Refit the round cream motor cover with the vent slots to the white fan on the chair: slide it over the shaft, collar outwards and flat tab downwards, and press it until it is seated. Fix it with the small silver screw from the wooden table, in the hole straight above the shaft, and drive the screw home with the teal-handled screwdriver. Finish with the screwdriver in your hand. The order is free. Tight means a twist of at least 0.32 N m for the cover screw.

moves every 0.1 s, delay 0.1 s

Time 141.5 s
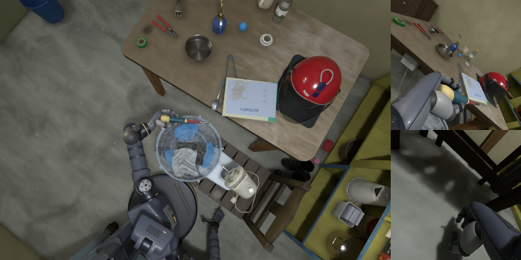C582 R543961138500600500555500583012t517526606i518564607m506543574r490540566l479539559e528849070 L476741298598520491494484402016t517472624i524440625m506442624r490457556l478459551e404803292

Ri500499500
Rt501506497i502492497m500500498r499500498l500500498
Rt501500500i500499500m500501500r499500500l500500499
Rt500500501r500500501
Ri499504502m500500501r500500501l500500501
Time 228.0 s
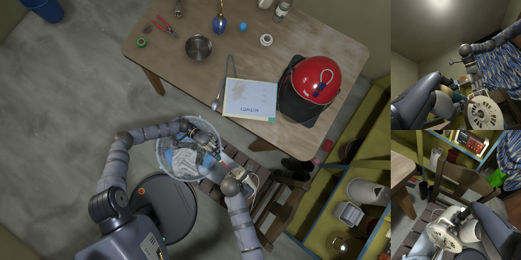C582 R554749224498597525576517437000t516544623i522552626m505547622r488544620l473549609e547672154 L523751257570523433484597517013t523471623i522440625m505444623r490457556l478459551e419740272

L504501490534513462500t497469487i498516494m500511495
L504502490525511471500
L504502491512507486500t496471488i498515494m500510495
L505502492503504496500m501509495
Lt496472489i499514495
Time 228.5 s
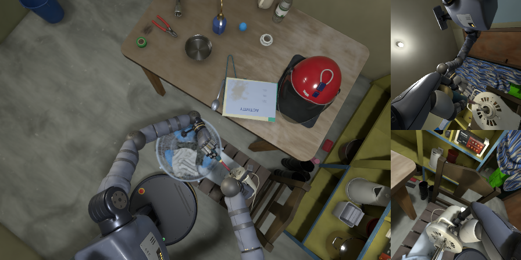C582 R554749224498597525576517437000t516544623i522552626m505547622r488544620l473549609e547672154 L523751257571520433523584550013t524471623i522440625m505445623r490457556l478459551e430739272

Lm500508496
R498504503 L503502493497502503500
R499504502 L501501496492501509500
Rt502532482l502497499 L501501498482498519500
R499504502 L502501498472494530500
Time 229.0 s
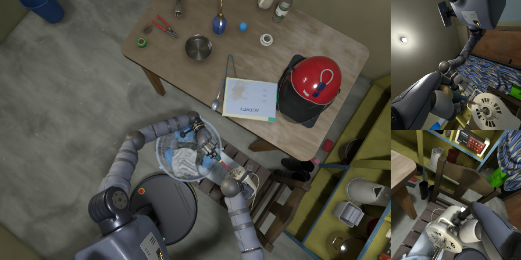C582 R554749224498597525576518438000t516544623i522552626m505547622r488544620l473549609e547672153 L523751257571521432515589543013t523471623i523441625m505445623r490457556l478459551e428740272

L502501498465492537500t497473490i498513495
L502501498463491539500
L503502498463491540500
L502502498463491540500i497512495
L502503498463490541500
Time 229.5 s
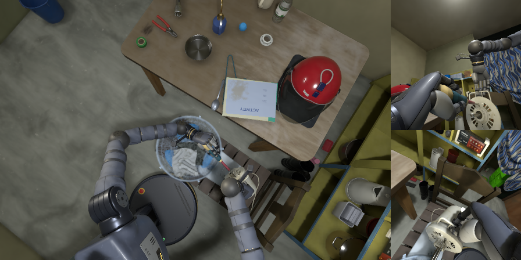C582 R554749224498597525576518438000t516544623i522552626m505547622r488544620l473549609e547672153 L523751257567525430450585482014t521471623i524441625m505444623r490456556l478459551e411738272

L501503497463490541500t500473489
L501503497463490541500t500471488i498515494m501510494
L501503496463490540500t500470488m501511494
L501502496469492534500t499469487i498517493m500512494
L501501496478495523500t499469487
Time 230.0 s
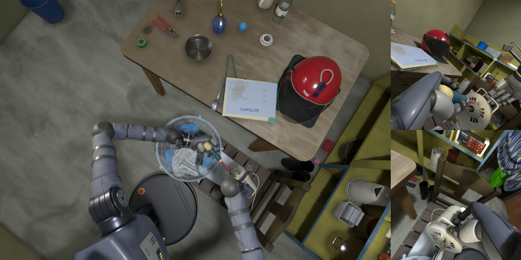C582 R554749224498597525576518438000t516544623i522552626m505547622r488544620l473549609e547672154 L523752257563525426424500435014t522470623i524440625m505443623r490456556l478459551e400717283

L501501496485497516500t500469487m500513493
L501501496487497514500
L501501496487497514500
L501500496487498514500
L502500496488498512500
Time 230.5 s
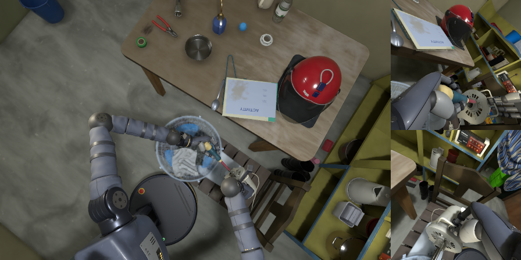C582 R554749224498597525576518438000t516544623i522552626m505547622r488544620l473549609e547672153 L523753257562523425432468434014t523470623i525440625m506443623r490456556l478459551e403707288

L501500497490498510500
L501500496491499509500
L502500496492499508500
L501500496492499508500
L501500496492499508500t500470488
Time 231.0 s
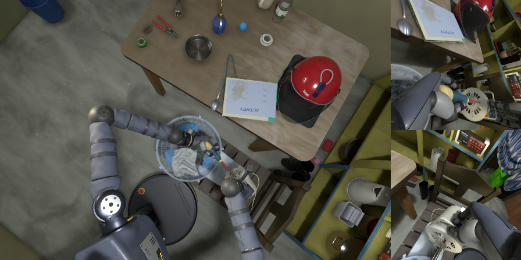C582 R554749224498597525576518438000t516544623i522552626m505547622r488544620l473549609e547672154 L523753257561522424442447438014t523470623i525440625m506443623r490456556l478459551e409695292

L502500496492499508500e514483503
L502501495492499508500
L502501497492498508500
Re498502502 L503500497493498508500e510490502
L502501498487497515500e504501500
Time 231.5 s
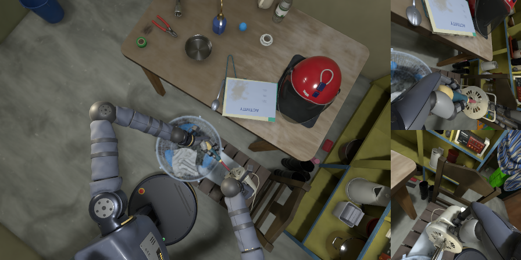C582 R554749224498597525576518438000t516544623i522552626m505547622r488544620l473549609e547672154 L522753257561521424453431444013t524470623i525440625m506443623r490457556l478459551e414687294

L502501498475494527500
L501501497466491537500t499471488m499511494
L501499497464490540500
R498504503 L502499495472493532500
R497504504 L505501493485497517500
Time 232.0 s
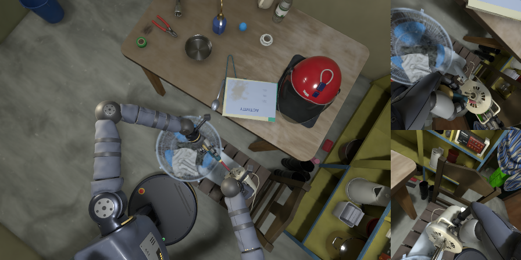C582 R554749224498597525576518438000t516544623i522552626m505547622r488544620l473549609e547672154 L522752256562516423510401487013t524470623i525440625m505444622r490457556l478459551e421687295

L506502493503502498500
L506503493520507479500
R497503504 L506502493530510468500t497469487i496515494m500510495
L506502494532510465500e489500499
L506501494529509469500
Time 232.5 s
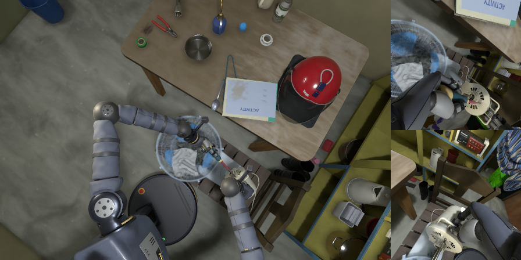C582 R554749224498597525576517437000t516544623i522552626m505547622r488544620l473549609e547672154 L523753257562518423479410462013t524470623i523440625m504445622r490457556l478459551e417688294

L506500493521508478500
L506500493515506485500t496468486i498516493m501510495
R496504505 L506501494512505487500i498517493
Ri496471484l501497499 L506500494512505487500t496468486
L506499495512505487500
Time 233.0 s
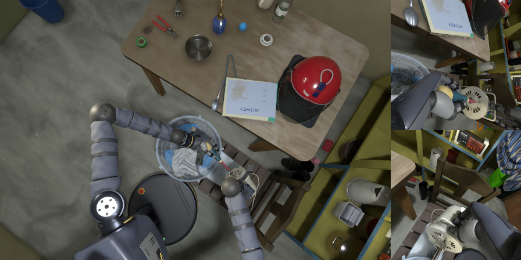C582 R554749224498597525576517437000t516544623i522552626m505547622r488544620l473550609e547672153 L523753256561520424448438441013t525470623i523440625m505445622r490457556l478459551e412691294

L506499494512505487500
L507499494512505487500
L507499493512505486500
L507499493512505485500
L506499493512505485500
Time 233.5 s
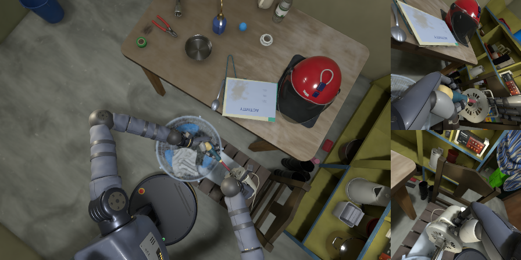C582 R554749224498597524576517437000t516545623i522552626m505547622r488544620l473550609e547672154 L523753257561523424433465435013t525470623i523439625m505445622r490457556l478459551e405703290

L506499493512504485500
L507499492518506478500
L506498492526509469500
L505499493531511463500
L505499492533511460500e509550471
